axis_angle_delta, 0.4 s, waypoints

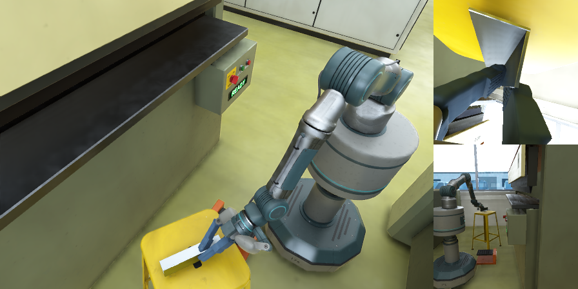R 285 711 700, 43 69 -58, -85 53 0, 2. Camera 118 1001 1509, 32 -61 -72, -85 -52 6

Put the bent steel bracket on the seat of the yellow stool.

position: 0.0 0.0 -2.0; rotation: 0.89 -0.42 0.16 0.3; gripper: 0.0
